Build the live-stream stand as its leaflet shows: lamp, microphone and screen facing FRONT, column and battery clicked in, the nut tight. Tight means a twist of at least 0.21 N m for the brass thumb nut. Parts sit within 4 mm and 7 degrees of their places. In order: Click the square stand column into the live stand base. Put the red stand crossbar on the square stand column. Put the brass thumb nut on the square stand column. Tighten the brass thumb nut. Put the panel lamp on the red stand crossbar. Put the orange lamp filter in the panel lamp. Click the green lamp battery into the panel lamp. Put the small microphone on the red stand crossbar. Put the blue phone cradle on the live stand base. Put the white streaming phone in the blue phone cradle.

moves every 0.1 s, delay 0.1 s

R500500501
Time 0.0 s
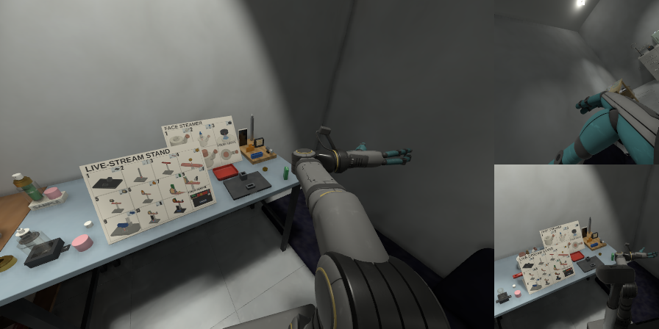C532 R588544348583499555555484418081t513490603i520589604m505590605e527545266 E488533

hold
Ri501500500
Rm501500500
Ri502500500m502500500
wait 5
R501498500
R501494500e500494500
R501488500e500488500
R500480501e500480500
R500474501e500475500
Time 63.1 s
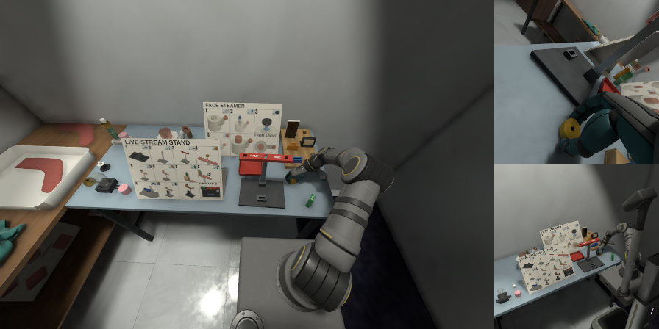C551 R557675369500600500400500503029t513518605i520559605m506559605e571579312 E502552

Rt500501500i500499500m500499500
R500499500t501508498i500498499m500497498
R500497500t501516497i499496499m499494498
R500493500t502519495i499493498m499492497
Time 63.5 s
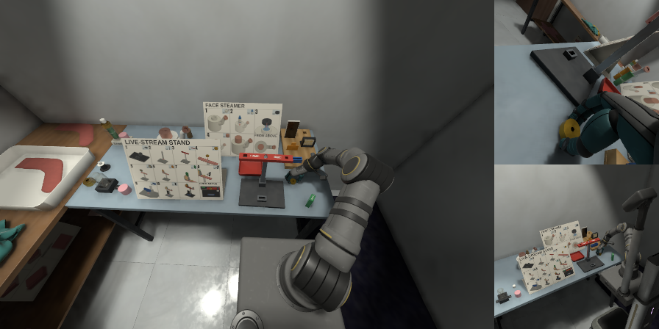C551 R557675369500600500400500503026t513519605i520557605m506557605e571578312 E502552

R500489500
R500486500i499491498m500491497
R500485500t501516496
R500489500
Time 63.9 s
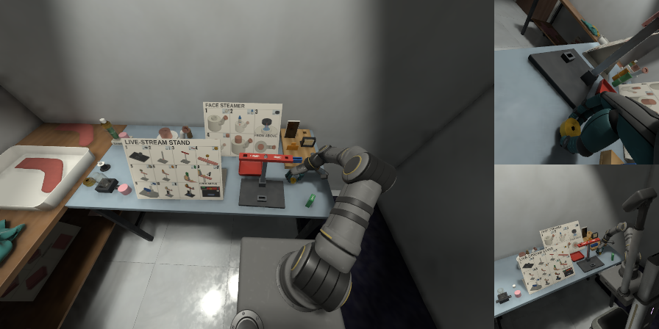C551 R556671369500600500400500503024t513521604i520557605m505557605e571577311 E502552

R501493500
hold
hold
hold
R498491502500504500500
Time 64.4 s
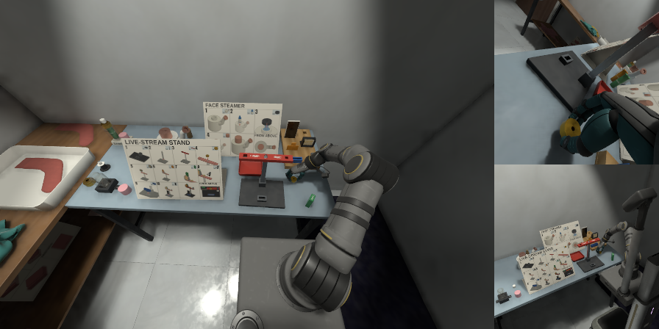C551 R557669369500600500400500503024t513520605i520557605m505557605e570575310 E502552

R496480504500508500500
R493465507500514500500
R490452510500519500500
R487443512500523500500
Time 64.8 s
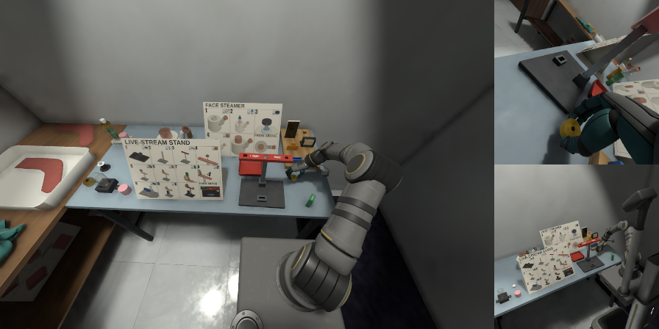C551 R556665370500600500401500510024t513520605i520557605m505557605e569571308 E502552

R483438514500525500500
R480436514500526501500
R477435515500526501500
R475434513499526501500
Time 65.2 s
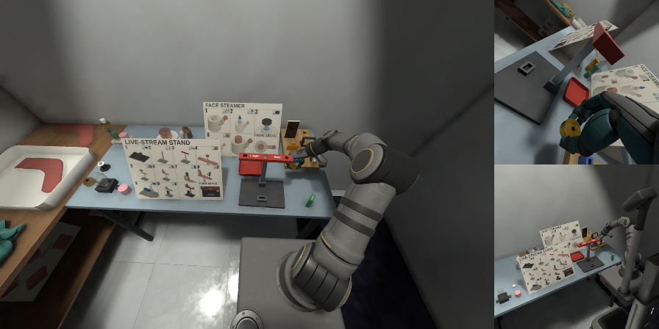C551 R551646374500600500407500536024t513520605i520557605m505557605e564559302 E502552

R472434510499525501500
R467435506500526500500
R463437500500526500500
R459442493500526500500t500516495
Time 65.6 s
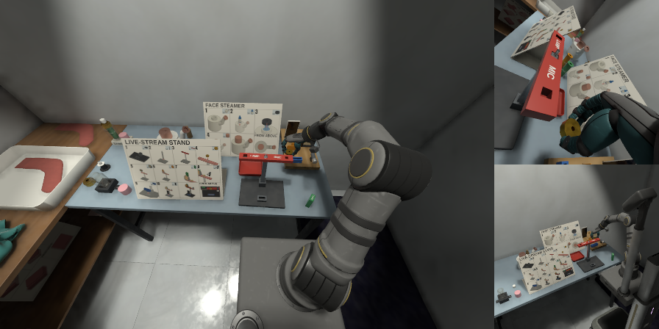C551 R542626377500600499420500560024t513520605i520557605m505557605e554549293 E502552

R457449486500525501500
R458460479500525501500
R460471475500525501500
R465483474500526501500
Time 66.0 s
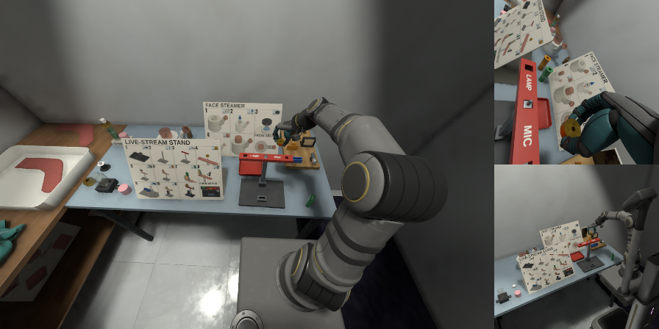C551 R529609374500600500440500580024t512520604i520557605m505557605e542541280 E502552

R470494476500526501500
R477506480500526500500
R483514485500524500500
R490518490500518500500
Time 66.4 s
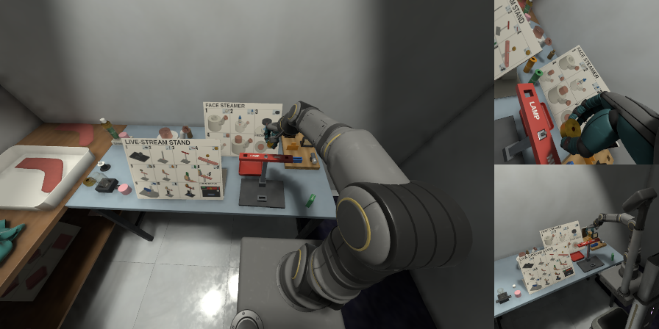C551 R519605367499600500465500594024t512520604i520556605m505557605e535539268 E502552

R494518495500511500500
R498513498
hold
R501503500500501501500
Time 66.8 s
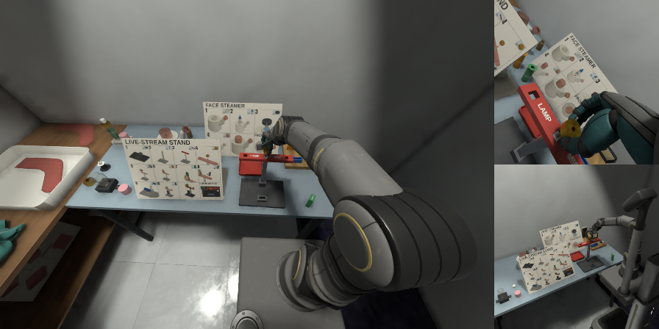C551 R516611364499600500481500598024t512520604i520556605m505557605e534539265 E502552

hold
hold
hold
R500502501
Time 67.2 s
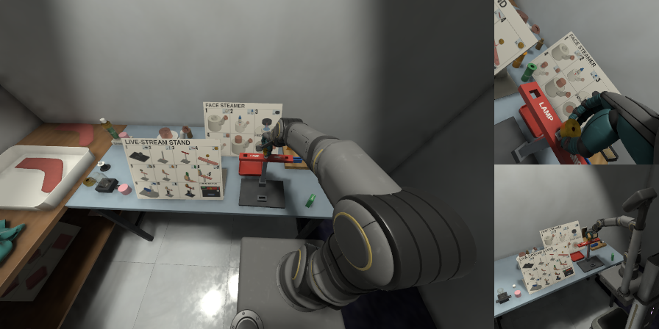C551 R516612364498600500482499598024t512520604i520556605m505557605e534539265 E502552

R500505501500501500500t502516496
R500506500
R501506500
R501506500
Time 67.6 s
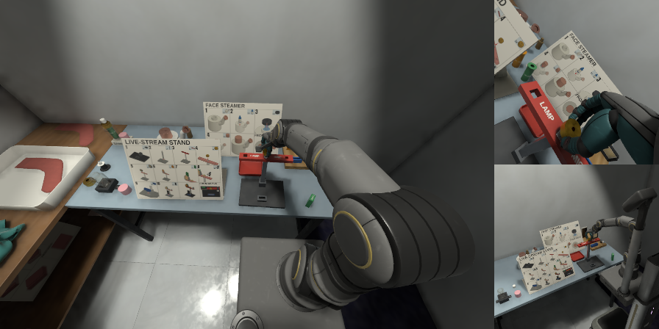C551 R516613364498600500482499598024t512520604i520556605m505557605e534539266 E502552

R501505501
R501504500
hold
hold
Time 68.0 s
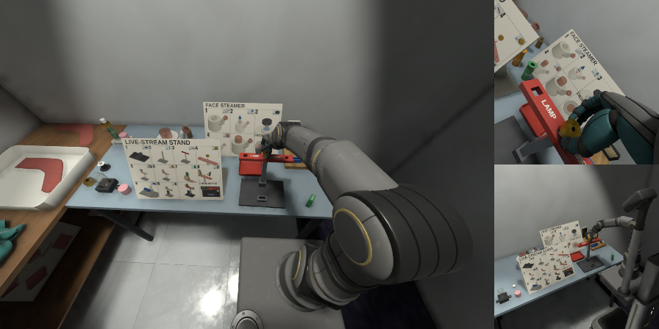C551 R516615364499600500483499598024t512520604i520556605m505557605e534539267 E502552

hold
R500501501
R500502501
R500503501
R500503500
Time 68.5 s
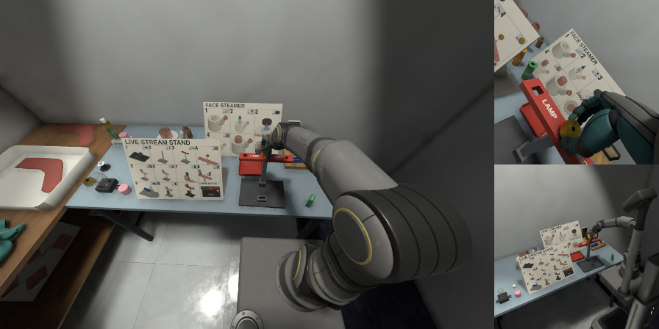C551 R516615364499600500483499598024t512520604i520556605m505557605e534539267 E502552

Rt503516496
R501501500
hold
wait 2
R500501500499507500500t503514497i499493498
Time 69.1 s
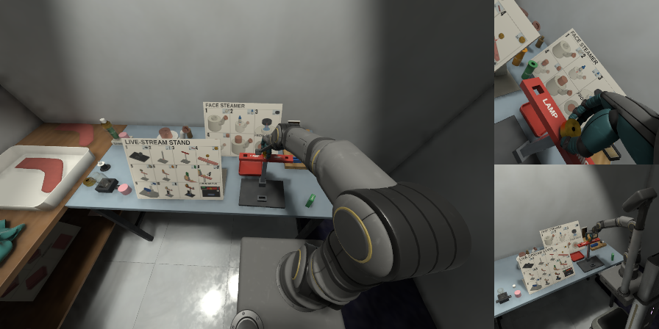C551 R516616364499600501483499598024t512520604i520556605m505557605e534539267 E502552

R500501500499516500500t502513497m500492498
R500502500499528500500t502512498i499494499m500493498
R500502500499537500500t502511498i499495499m500494498
R500502500499545500500t502509498
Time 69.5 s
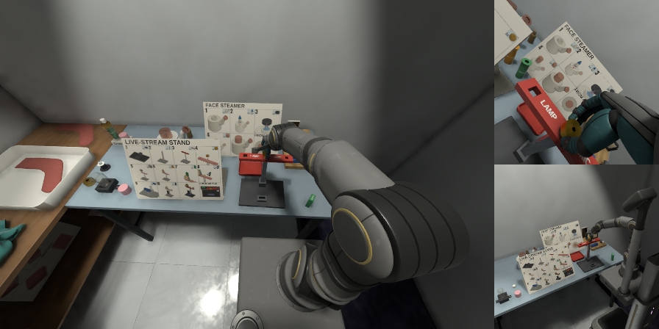C551 R516616364498600500491500600024t512521604i520556605m506557605e534539267 E502552

R501501501499555500500t502507499i499496499m500494499
R501500501500564500500t502506499m500494499
R501500502501571499500
R501500502501574499500
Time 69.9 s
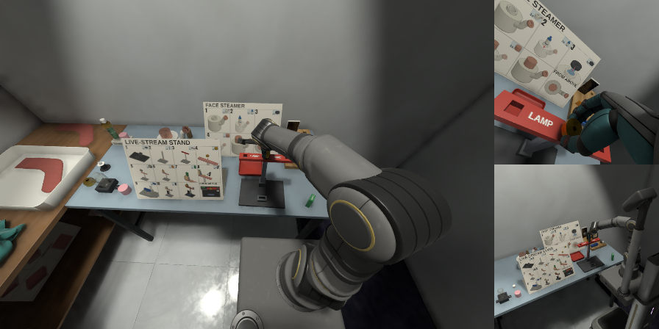C551 R515616364497600498539503592024t513522604i520557605m506559606e535539273 E502552

R501500501500574498500t500505499
R502500501499573499500i499496499
R501500500498571499500t501505499i499497499m500495498
R501501500498565499500t501505499i500498499
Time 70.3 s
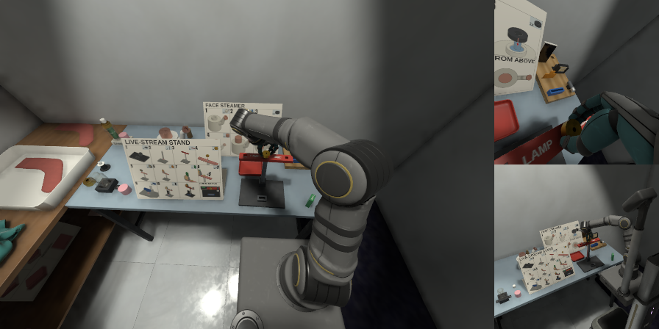C551 R516616365497600501596503528024t513521605i520556605m506558606e535546292 E502552

R500500499498552499500
R500500499499535499500t501503500i500499500m500497500
R500500500500512499500t500501500i499500500m500499500
R500500501500490499500t500499500i499500500m500501500
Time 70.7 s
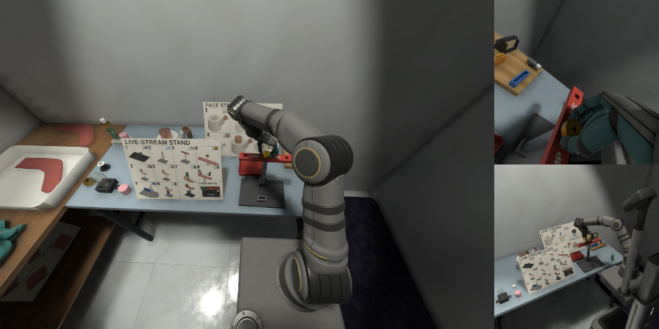C551 R516616365498600500594502467025t513521605i520557605m506559606e532555305 E502552

R500500501500468500500t500498500i499501500e507485483
R500500500501451500500t500497500i500502500m500502500
R500499500501438500500t500497500i500502500m500502500
R500499499502430500500t500495500i500505500m500505500
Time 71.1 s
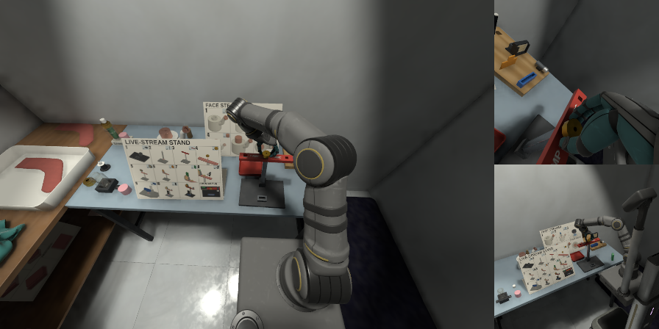C551 R516616365498600500599502489029t513519605i519559605m506561606e533552301 E502552

R500499499501426499500i500505500m499504499
R501499498502425499500
R501500498501426499500m499500500
R501500498501430500500
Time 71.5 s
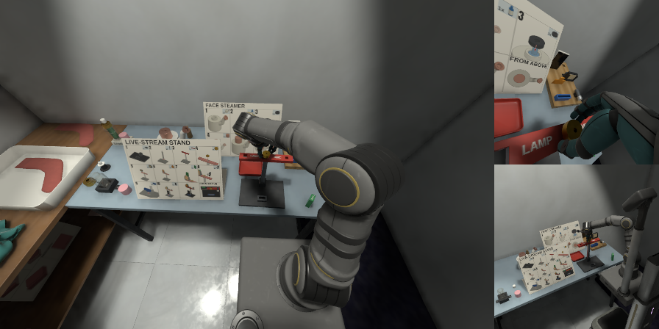C551 R516616365498600500578502562038t513514605i519564605m506565605e536542283 E502552

R501499499502438500500
R502498501503447501500
R503497502503453501500
R503498503502456501500
